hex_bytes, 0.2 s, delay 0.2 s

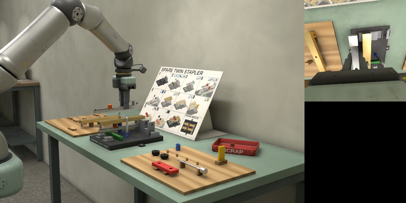R -114 248 1446, 1 100 0, 57 0 -82, 20. Base. Camera 373, 0 16 99, 100 0 0

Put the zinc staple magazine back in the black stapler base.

7F89A9748800800800FFF800800800
